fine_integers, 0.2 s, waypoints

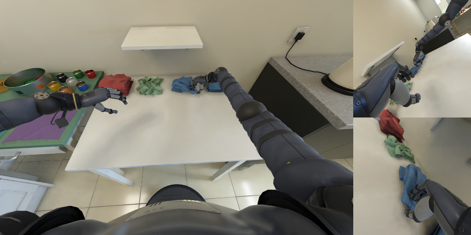R 759 -178 18, 10 10 -99, 70 70 14, 31, tips 15 24 124, 21 69 126, 4 70 125, -12 70 121, -28 73 109. L 495 227 173, 25 -43 -87, -43 75 -50, 46, tips 15 -16 124, 21 -78 125, 4 -77 125, -13 -78 122, -28 -80 109. Base. Camera 123 -4 563, 60 -4 -80, -7 -100 0
75851,-17791,1806,11785,28477,2017,3099,1522,2387,12414,2083,6948,12569,407,7024,12507,-1236,7036,12146,-2772,7288,10941,49472,22653,17259,-7534,28122,-7462,4646,1476,-1615,12433,2082,-7784,12527,351,-7739,12498,-1260,-7807,12178,-2782,-7991,10893,0,0,0

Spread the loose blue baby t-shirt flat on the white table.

75859,-17833,1566,11796,28471,1999,2995,1521,2577,12418,2082,6654,12520,406,6777,12506,-1237,6783,12147,-2768,7031,10941,49531,22620,17223,-7538,28133,-7457,4637,1493,-1625,12432,2079,-7790,12524,355,-7745,12494,-1257,-7821,12178,-2778,-8009,10891,-1,0,-5
